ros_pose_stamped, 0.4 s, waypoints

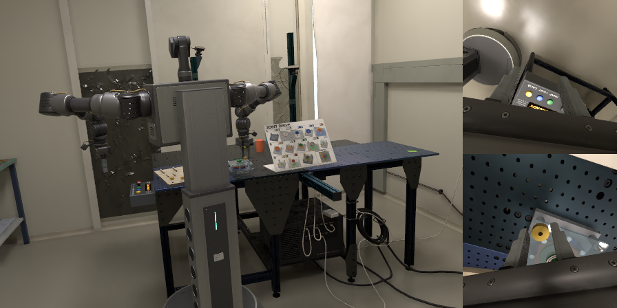R 439 -483 75, 0 0 -100, -94 -35 0, 33. L 406 363 148, -1 -1 -100, 100 0 -1, 60. Base. Camera -1589 568 574, 89 -42 -20, -44 -90 -7
right_pose: {position: {x: 0.4388, y: -0.4832, z: 0.0747}, orientation: {x: 0.822, y: -0.570, z: 0.001, w: 0.002}}
right_gripper: {position: 0.0334}
left_pose: {position: {x: 0.4065, y: 0.3633, z: 0.1478}, orientation: {x: 0.707, y: 0.708, z: -0.008, w: 0.001}}
left_gripper: {position: 0.0596}
base: {forward: 0.0000, left: 0.0000, turn_left: 0.000}

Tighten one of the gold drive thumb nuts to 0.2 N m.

right_pose: {position: {x: 0.4387, y: -0.4829, z: 0.0752}, orientation: {x: 0.821, y: -0.571, z: 0.001, w: 0.002}}
right_gripper: {position: 0.0107}
left_pose: {position: {x: 0.4066, y: 0.3636, z: 0.1477}, orientation: {x: 0.711, y: 0.703, z: -0.009, w: -0.001}}
